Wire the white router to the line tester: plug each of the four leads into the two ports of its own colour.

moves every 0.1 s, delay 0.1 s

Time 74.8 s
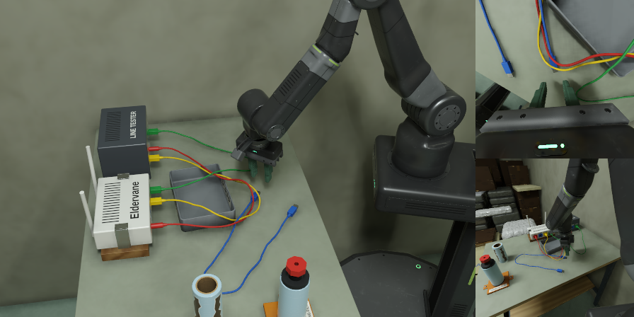C538 R516724512507599512415500552032e563590506

R500521504500490500500
R500523502500492500500
R499519498
R498512494500499501500
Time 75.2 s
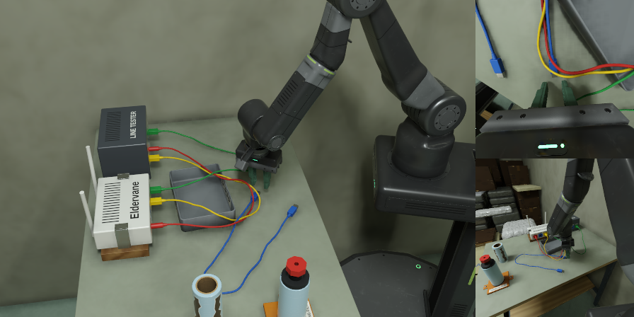C538 R515733513506599513409500541026e557595504

R497505491
R497501490
R496499490
R497499491
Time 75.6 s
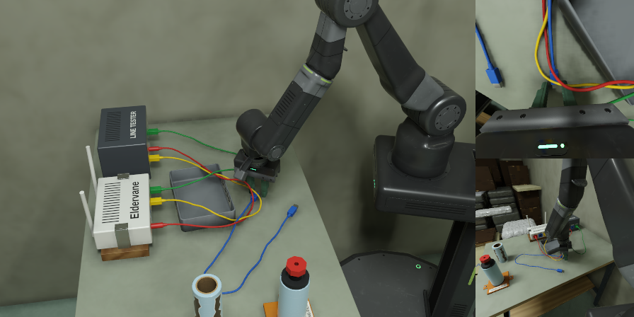C538 R514737510505599513408500540026e555598501

R497500491
R497500492
R499499495
hold
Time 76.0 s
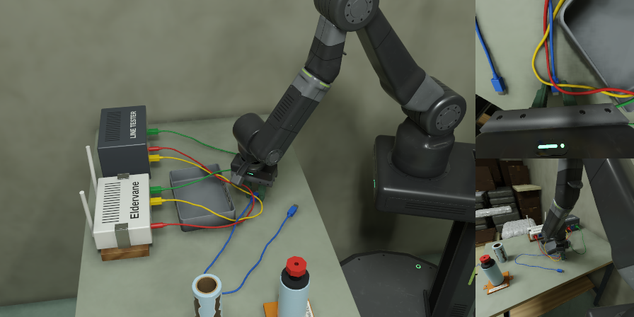C538 R512737506505599513408500540026e555599499

hold
hold
hold
R501500501500499500490
R501500501500499500490
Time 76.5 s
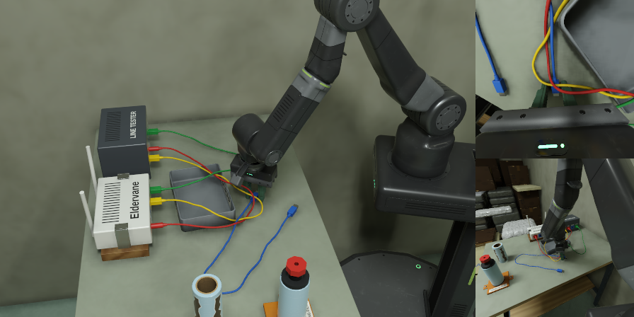C538 R512737505505599513408500540026e555599499

R501499500499500500474
R501499500
R501499500500500500500
hold
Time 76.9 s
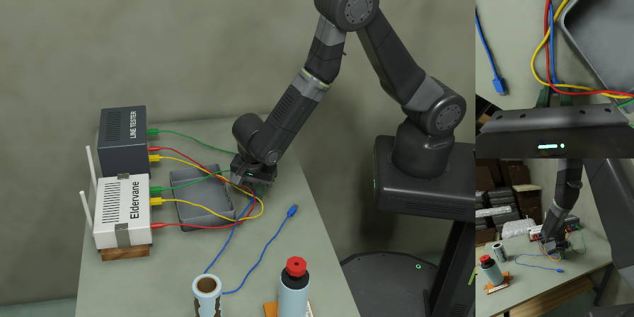C538 R512737505505599512408500540016e555599499

hold
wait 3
R504493507500499500500
R506485515501497500500
R507477526502492500500
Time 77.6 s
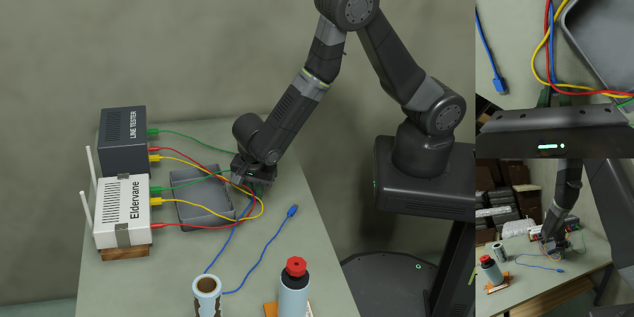C538 R512735507505599513408500538014e557596501

R504472534502485499500
R499474539503478499500
R493479539503472500500
R486484537504468500500
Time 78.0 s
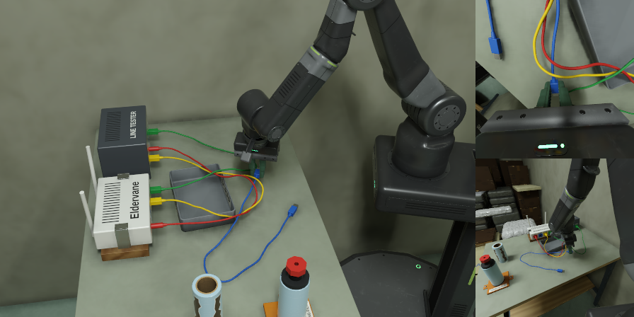C538 R513725520503599517402500518014e562590508

R479487534504466500500
R472491529503466501500
R467495526503466501500
R463498523503467501500
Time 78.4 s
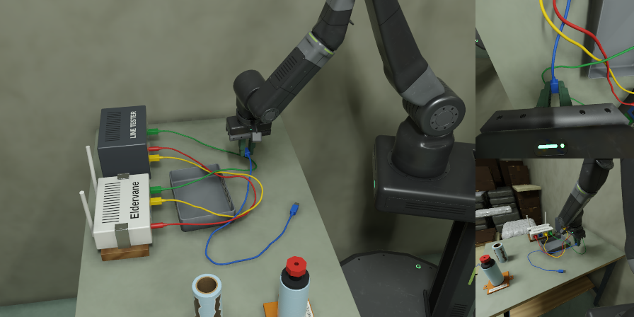C538 R504720534493598520405500468014e563589516

R462500520502468502500
R461501519502468502500
R461500520502467502500
R461500520501467502500
